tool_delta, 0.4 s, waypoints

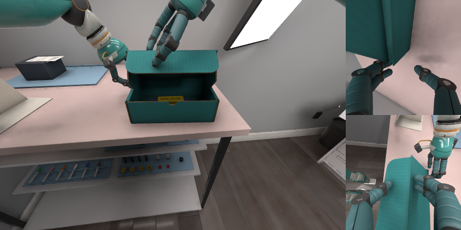R -36 72 315, -58 82 2, -16 -13 98, 46, tips 0 -32 146, 12 31 147, -12 31 147. L -130 197 451, 41 87 26, -90 43 -2, 46, tips 0 32 145, 12 -31 147, -12 -31 146. Base. Head 0 38. Camera 1048, 0 62 79, 100 0 0

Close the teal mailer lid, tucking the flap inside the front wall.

R483494516479496482499t500500500i500499500m500498500 L500500500500500500499t500499500i500500500m500500500 B500500500 E503499
